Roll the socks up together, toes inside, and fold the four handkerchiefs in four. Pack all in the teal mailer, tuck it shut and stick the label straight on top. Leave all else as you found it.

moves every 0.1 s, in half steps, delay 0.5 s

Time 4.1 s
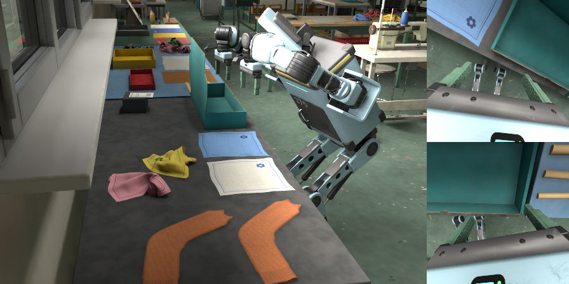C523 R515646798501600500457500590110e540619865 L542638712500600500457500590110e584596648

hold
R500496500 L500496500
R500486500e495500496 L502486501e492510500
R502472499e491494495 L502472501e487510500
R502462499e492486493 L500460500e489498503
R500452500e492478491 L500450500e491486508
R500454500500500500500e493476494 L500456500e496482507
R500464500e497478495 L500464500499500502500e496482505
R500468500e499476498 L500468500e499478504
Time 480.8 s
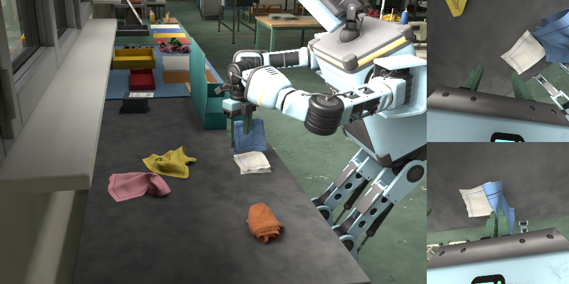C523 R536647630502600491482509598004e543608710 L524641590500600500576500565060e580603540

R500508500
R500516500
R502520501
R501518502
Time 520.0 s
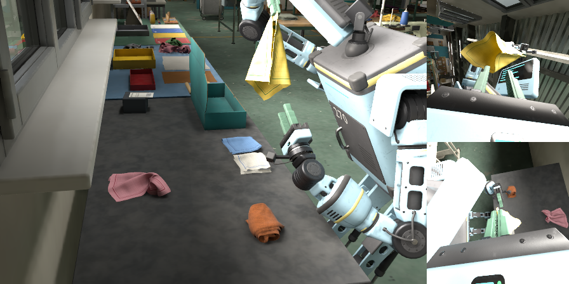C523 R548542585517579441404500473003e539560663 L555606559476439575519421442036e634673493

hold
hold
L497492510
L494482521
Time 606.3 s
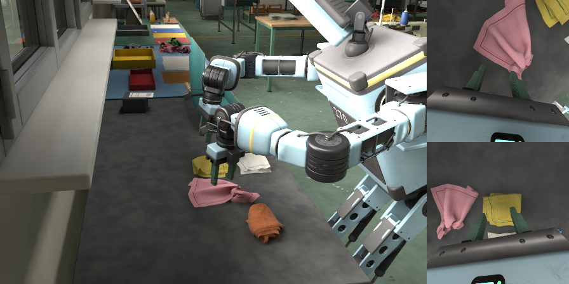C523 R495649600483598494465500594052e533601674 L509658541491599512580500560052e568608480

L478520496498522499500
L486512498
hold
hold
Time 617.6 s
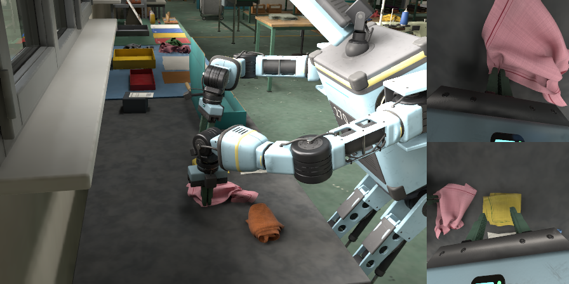C523 R496649600483598494465500594052e533601674 L498677540498599510596500528003e563615491

L500490485502500501500
L503496474504502501500
L505498468
L503498470502504501500
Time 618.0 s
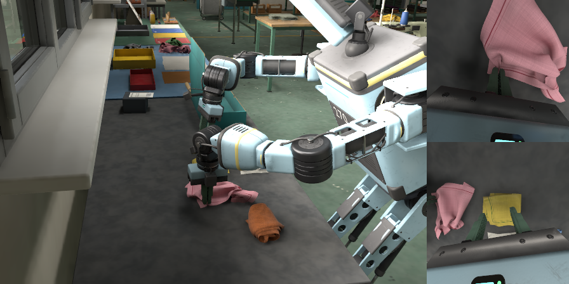C523 R495649600483598494465500594052e533601674 L499675539498600510596500528002e563614490

L503496470502504501500
L503498470502502501500
L503498470502502501500
L505498470502502501500
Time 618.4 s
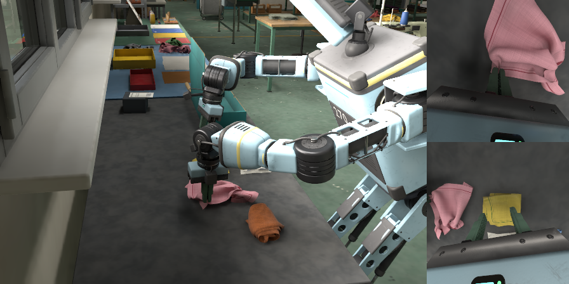C523 R495649600483598494465500594052e533601674 L499673535497599511596500527002e565614486

L505496470504504501500
L503496470
L503496468502502501500
L503498468502502501500e511492482
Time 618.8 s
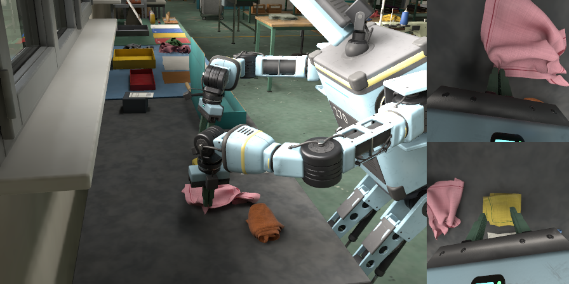C523 R495649600483598494465500594052e533601674 L499672529497599513597500525002e567613483

L503498470502502501500
L502496471502502501500
L503498476502502501500
L504500480
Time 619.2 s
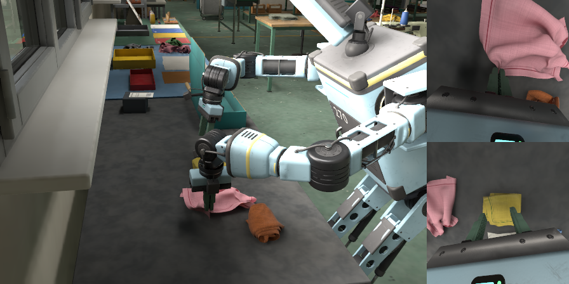C523 R496649600483598494465500594052e533601674 L500671521496599515597500523002e571613477

L503500482
L503500484
hold
hold
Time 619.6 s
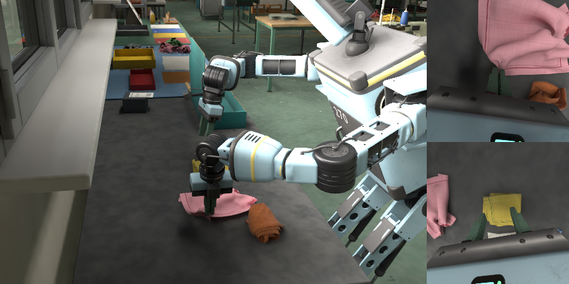C523 R495649600483598494465500594052e533601674 L501671516496599516598500522002e573612475

L500500500
hold
R501500498 L500496500
R502498492494492505500 L503478503
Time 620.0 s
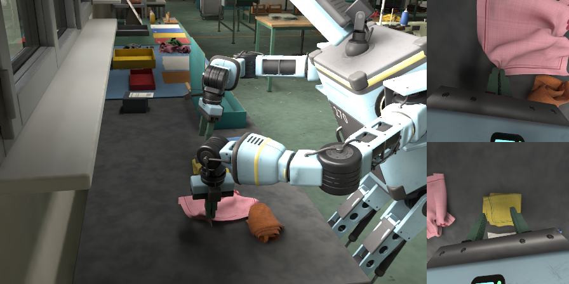C523 R495649600483598494465500594052e533601674 L502670511496599517598500521002e575612473

R506498487487484509500 L504460507
R509496484484480512500 L505450510
R508496481482480511503 L505448510
R507498483482480511500 L506448508
R507498483484480512500 L506450508
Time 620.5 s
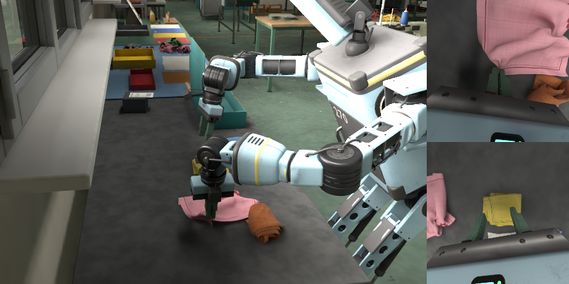C523 R496649599482598492463501593052e533601675 L502669511496599517598500522002e575612472

R508500479484480512500 L507452510502502499500e499472496
R511504478483480510500 L509454511504502499500
R511506476483478510500 L511456512
R511506476484478512503 L511454512504502501500
